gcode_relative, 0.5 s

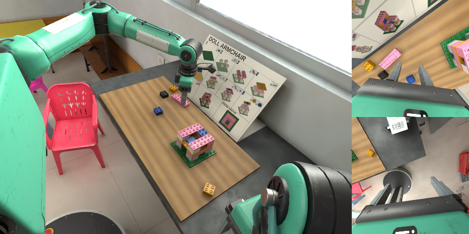R 442 -334 268, 0 0 -100, 0 -100 0, 110. L 632 258 102, 1 0 -100, -53 -85 -1, 47. Base. Camera 288 -346 642, 34 64 -69, 92 -39 8

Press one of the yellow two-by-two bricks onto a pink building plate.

T1 G91 G1 X0.0 Y0.4 Z0.1
T2 G91 G1 X18.3 Y112.1 Z-20.6 A-0.2 B0.1 C-20.1 S47.0
